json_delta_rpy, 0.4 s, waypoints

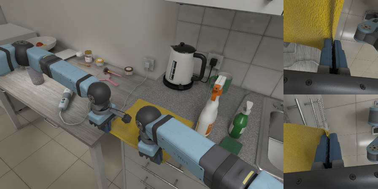R 479 -267 41, 4 -21 -98, -100 0 -4, 3. L 484 -35 41, 4 0 -100, -100 1 -4, 3. Camera 158 -400 560, 68 42 -60, 55 -84 3

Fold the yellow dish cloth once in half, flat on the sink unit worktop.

{"right": {"position": {"x": 37.4, "y": 0.9, "z": 28.0}, "rotation": {"roll": -0.1, "pitch": 5.9, "yaw": 0.0}, "grip": 0.06}, "left": {"position": {"x": 37.6, "y": -3.1, "z": 27.4}, "rotation": {"roll": 0.1, "pitch": 6.4, "yaw": 0.0}, "grip": 0.06}}
